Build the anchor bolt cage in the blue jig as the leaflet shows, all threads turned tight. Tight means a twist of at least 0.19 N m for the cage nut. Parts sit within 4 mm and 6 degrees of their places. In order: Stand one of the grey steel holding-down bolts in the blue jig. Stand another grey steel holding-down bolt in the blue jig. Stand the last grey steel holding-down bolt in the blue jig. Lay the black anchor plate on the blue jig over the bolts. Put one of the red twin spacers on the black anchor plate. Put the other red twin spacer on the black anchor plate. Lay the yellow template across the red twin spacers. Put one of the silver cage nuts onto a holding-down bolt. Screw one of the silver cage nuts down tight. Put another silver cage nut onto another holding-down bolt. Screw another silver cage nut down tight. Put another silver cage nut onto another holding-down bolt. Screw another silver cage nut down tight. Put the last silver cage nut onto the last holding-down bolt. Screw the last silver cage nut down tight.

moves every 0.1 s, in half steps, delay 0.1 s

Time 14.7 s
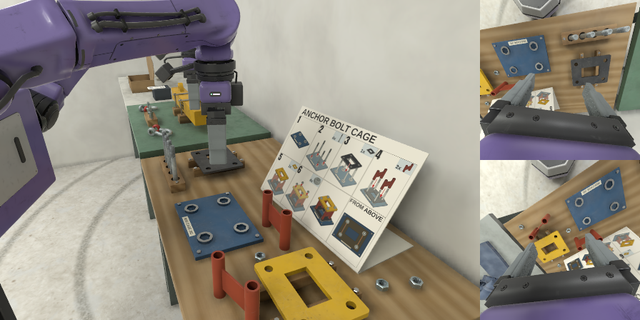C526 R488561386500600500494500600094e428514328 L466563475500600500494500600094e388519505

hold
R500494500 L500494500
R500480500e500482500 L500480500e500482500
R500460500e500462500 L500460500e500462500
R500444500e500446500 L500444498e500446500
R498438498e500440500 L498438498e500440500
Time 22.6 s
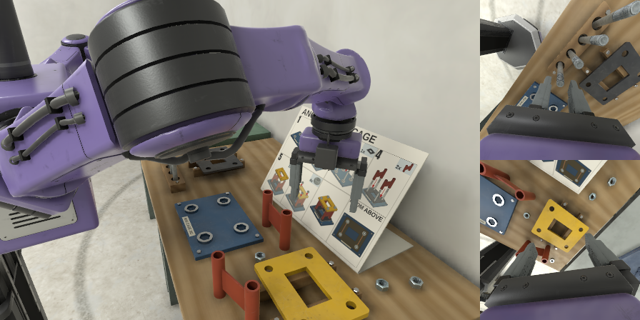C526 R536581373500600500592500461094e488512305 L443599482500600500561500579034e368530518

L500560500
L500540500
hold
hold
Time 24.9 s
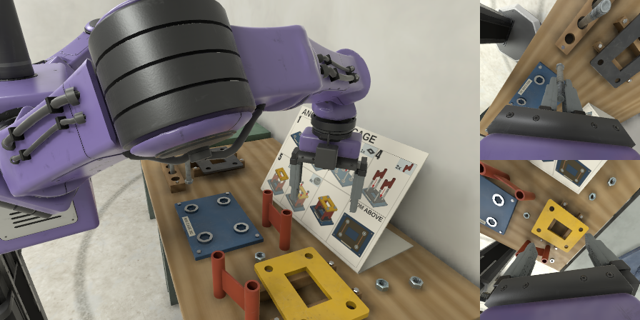C526 R536581373500600500592500461094e488512305 L462597462499600501561500579015e402517509

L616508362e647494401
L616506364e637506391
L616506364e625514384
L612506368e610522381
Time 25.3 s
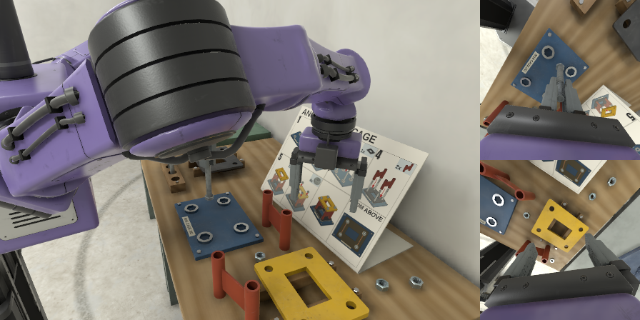C526 R536581373500600500592500461094e488512305 L480598441499600501561500579015e425516492

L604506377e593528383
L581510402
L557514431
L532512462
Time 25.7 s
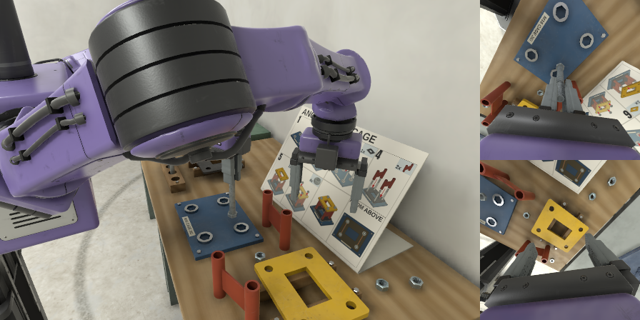C526 R536581372500600500592500461094e488512305 L495600423499600500561500579015e437520476

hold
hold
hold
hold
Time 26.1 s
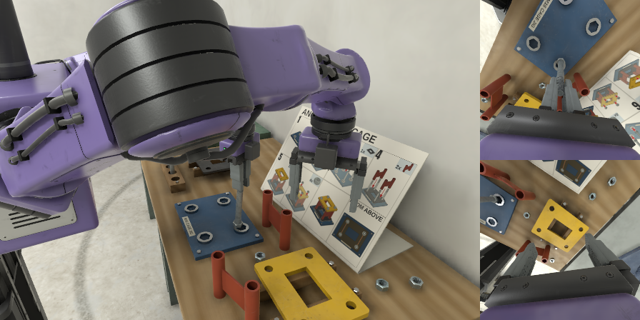C526 R536581373500600500592500461094e488512305 L498600420501600501561499579015e439521474

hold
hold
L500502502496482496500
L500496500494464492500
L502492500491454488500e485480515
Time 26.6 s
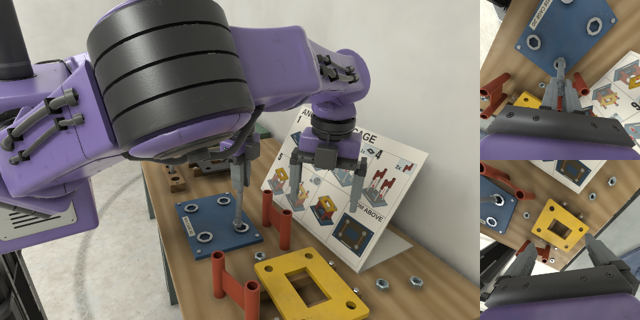C526 R536581373500600500592500461094e488512305 L498600419502600499556499583015e438520474

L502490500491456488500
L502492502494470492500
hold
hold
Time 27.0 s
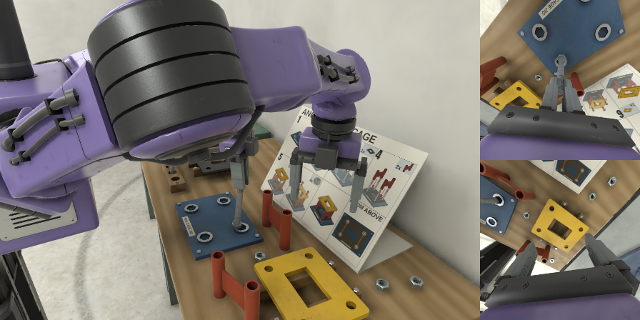C526 R536581373500600500592500461094e488512305 L499599419508600496538500592015e436518476

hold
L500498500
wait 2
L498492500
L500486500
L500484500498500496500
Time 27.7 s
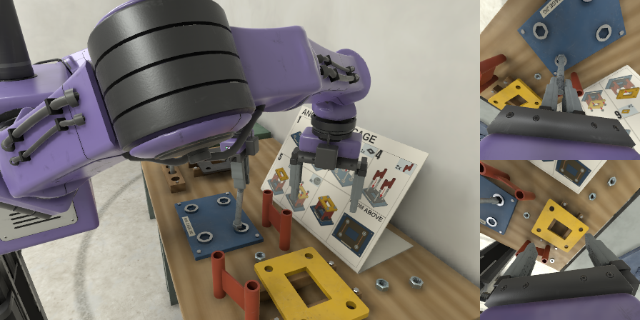C526 R536581373500600500592500461094e488512305 L499599419508600496538500593015e436517476

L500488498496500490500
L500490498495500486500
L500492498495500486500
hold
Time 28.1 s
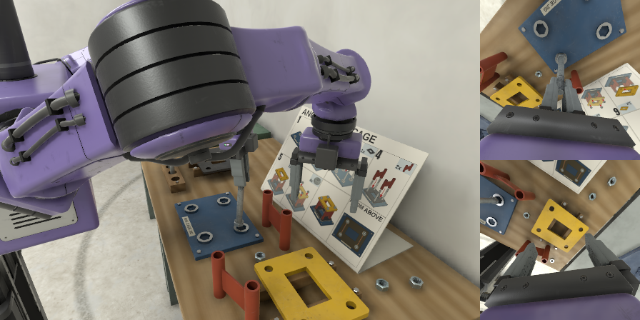C526 R536581373500600500592500461094e488512305 L499597419512599495538500593015e434516478

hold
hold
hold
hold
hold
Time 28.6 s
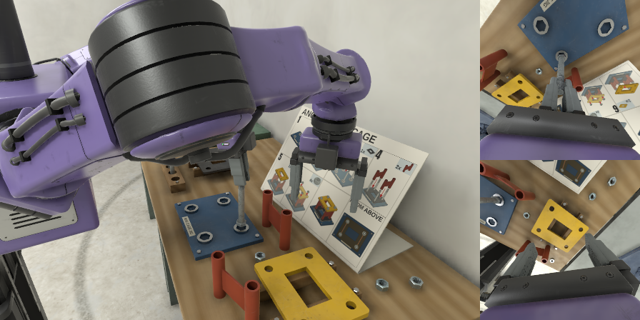C526 R536581373500600500592500461094e488512305 L499596419515599494538500593015e434515478

hold
L498500500
L498504500
L498510500
L500512500
L500514500
L500512500
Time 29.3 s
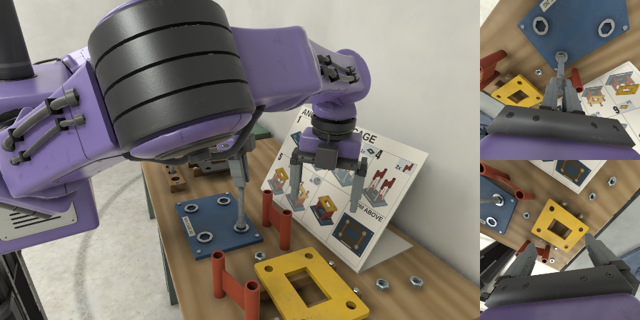C526 R536581373500600500592500461094e488512305 L499598419515599494538500593015e434516478

L498512500
L498512500
L498512500
L500512500
